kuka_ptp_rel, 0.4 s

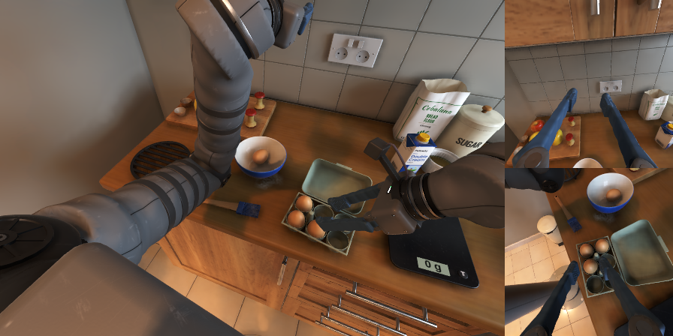R joints 72 39 -70 131 -124 83 -16, 392 13 1011, 9 58 -81, 99 -15 0, 41. L joints 56 9 -17 138 112 150 -58, 555 210 1315, 98 11 -15, 7 -97 -24, 50. Camera 90 37 1426, 60 32 -73, 47 -88 0

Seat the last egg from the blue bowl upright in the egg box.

L: PTP_REL {A1 -0.67, A2 18.08, A3 -19.38, A4 -0.61, A5 15.90, A6 1.81, A7 22.61}
